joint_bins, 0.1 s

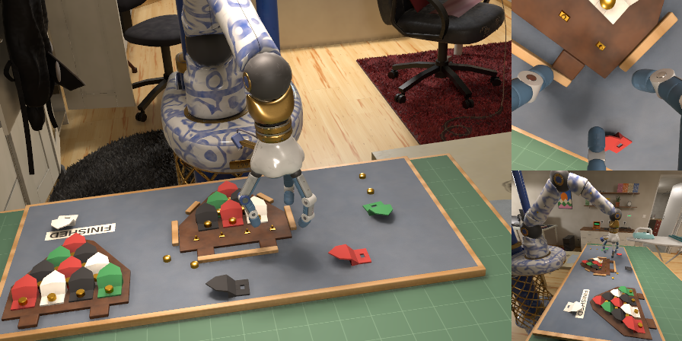R joints 5 37 18 88 -10 56 -84, 569 79 76, -1 5 -100, -17 99 5, 75, tips 0 -51 147, 37 22 147, -37 21 147. Torso joints 528. Base. Camera 1541 -43 707, -87 7 -49, 12 99 -8

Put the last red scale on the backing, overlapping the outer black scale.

126 135 133 117 124 133 114 117 128 131 128 127 127 128 129 127 128 128 128 128 128
